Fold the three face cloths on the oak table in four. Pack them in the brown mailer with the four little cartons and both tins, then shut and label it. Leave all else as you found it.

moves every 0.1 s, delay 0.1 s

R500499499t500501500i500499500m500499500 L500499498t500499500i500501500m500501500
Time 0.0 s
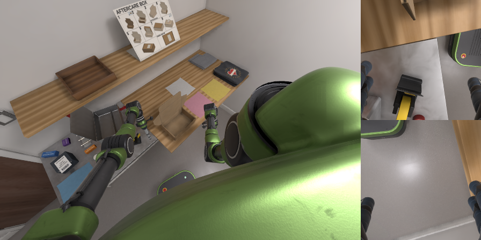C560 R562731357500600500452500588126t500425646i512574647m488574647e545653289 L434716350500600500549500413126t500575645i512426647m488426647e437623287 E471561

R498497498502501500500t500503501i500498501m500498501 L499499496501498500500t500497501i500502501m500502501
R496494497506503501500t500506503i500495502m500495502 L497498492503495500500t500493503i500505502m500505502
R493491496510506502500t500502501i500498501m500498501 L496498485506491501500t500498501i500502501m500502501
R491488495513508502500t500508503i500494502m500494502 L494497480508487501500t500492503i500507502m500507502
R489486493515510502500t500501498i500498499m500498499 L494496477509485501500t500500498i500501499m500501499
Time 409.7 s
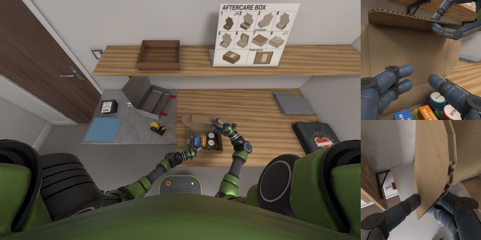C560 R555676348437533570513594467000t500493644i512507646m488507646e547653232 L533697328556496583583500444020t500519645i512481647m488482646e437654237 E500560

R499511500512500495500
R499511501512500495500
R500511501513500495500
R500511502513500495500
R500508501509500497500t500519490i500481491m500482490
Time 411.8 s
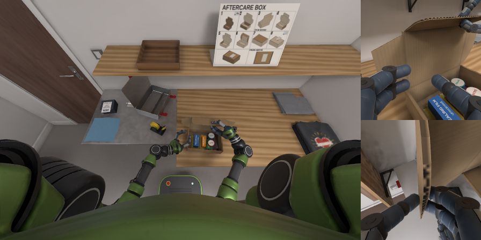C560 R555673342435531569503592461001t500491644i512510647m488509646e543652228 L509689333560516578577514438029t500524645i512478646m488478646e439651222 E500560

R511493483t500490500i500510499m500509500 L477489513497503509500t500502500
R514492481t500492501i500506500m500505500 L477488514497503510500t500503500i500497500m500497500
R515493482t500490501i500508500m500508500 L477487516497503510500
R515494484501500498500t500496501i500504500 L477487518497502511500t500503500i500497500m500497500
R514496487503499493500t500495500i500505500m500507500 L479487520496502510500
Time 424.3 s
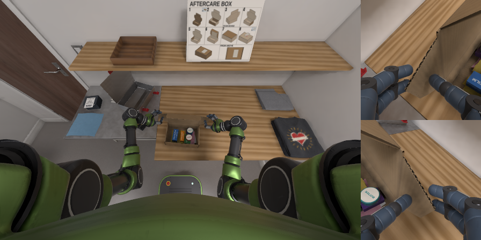C560 R550689361461556573564460565022t500480645i512518647m488520646e557655249 L465689369552555565551540424020t500519645i512481647m488481647e443654261 E500560

Rt500504500i500495500m500496500 Lt500495500i500505500m500505500
Rt500504500i500495500m500496500 Lt500495500i500505500m500505500
Rt500504500i500495500m500496500 Lt500495500i500505500m500505500
Rt500504500i500495500m500496500 Lt500495500i500505500m500505500
Rt500504500i500495500m500496500 Lt500501500i500505500m500500499
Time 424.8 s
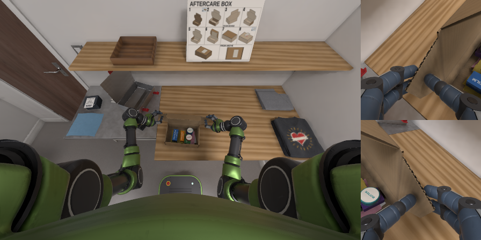C560 R550689361461556573564460565009t500486645i512511647m488514646e557655249 L465689369552555565551540424007t500512646i512489647m488487647e443654261 E500560

Rt500504500i500495500m500495500 Lt500501500i500505500m500500499
Rt500499500i500495500m500501500 Li500505500
Rt500508496i500494497m500493497 Lt500493498i500503499m500505499
Rt500516492i500489494m500487494 Lt500484493i500508495m500512496
Rt500523488i500485491m500481491 Lt500477488i500514492m500519493
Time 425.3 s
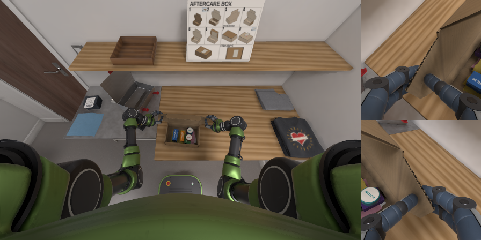C560 R550689361461556573564460565003t500489644i512506646m488512646e557655249 L465689369552555565551540424004t500512646i512493647m488487647e443654261 E500560

Rt500521489m500483492 Lt500477487i500517490m500519491
Ri500484492
Lt500480490i500518491m500517492
Ri500484492
R501499498 L499499498t500481490
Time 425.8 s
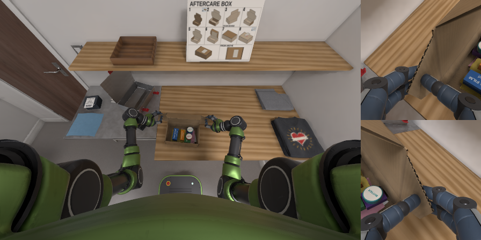C560 R550689361461556573564460565000t500491643i512505646m488510645e557655249 L465689369553556564551540424000t500508644i512494646m488490646e443654261 E500560

R500499497
L499499497
R500499497
R500499497 L500499497
R500499496 L500499496
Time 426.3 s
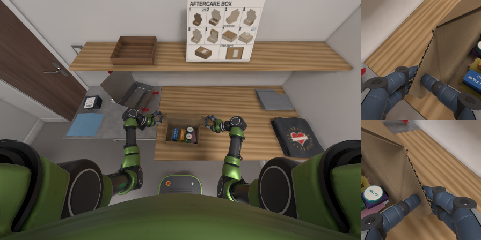C560 R550689360461556573564460565000t500491643i512505646m488510645e557655249 L465689368552556564551540424000t500508644i512494646m488490646e443654261 E500560

R500499496 L500499496
R500499495 L500500495
R499500495 L500500495
R499500495 L500500495
R499499495 L500499495
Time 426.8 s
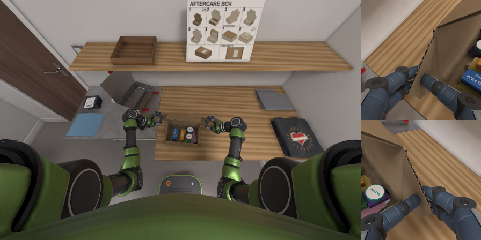C560 R550689359461556573564460565000t500491643i512505646m488510645e557655247 L465689367552556565551540424000t500508644i512494646m488490646e443654259 E500560

R499499494500501501500 L500499494500499500500
R497499493497504502500 L501500493497496499500
R496500492494507504500 L502500491494493498500
R495500492492509505500 L504500491491491496500
R494499492491511506500t500517491i500484491 L505499490490490495500
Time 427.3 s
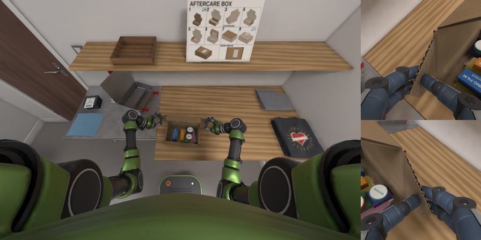C560 R549689356463558573569464563000t500492643i512505646m488510645e556655245 L465689364550558565555536425000t500507644i512494646m488490646e444654257 E500560

R493499492491511507500 L506499491489489494500
R492499492491511508500 L507500491489489494500t500482491i500518490m500518492
R491500492492511509500 L507500491490489493500
R490500493492511510500 L508500492491489492500
R490500493493511510500 L508500492491489491500
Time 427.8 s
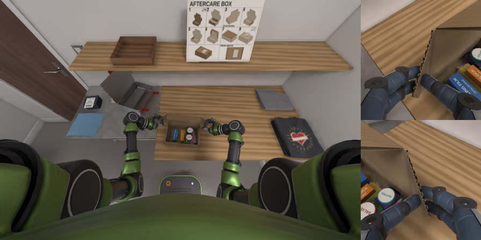C560 R547690353469564570583482553000t500493643i512505645m488509645e555655241 L467690361544564563571518432000t500507644i512494646m488491646e445655253 E500560

R491499494494509510500 L507500493492490492500
R493499496496506507500 L506499495495494494500m500515493
L504499497498497497500
hold
R498499499
